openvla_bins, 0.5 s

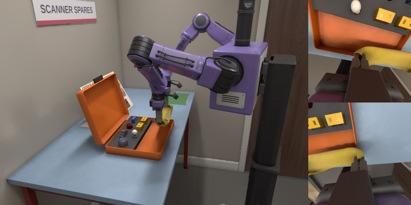R 71 16 1397, 2 95 31, 21 -31 93, 6. L 27 90 1206, 3 92 40, 20 -40 89, 8. Base. Camera 1453, -2 -93 -36

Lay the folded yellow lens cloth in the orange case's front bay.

102 166 83 128 136 131 19 96 167 84 128 136 132 20 128 128 128
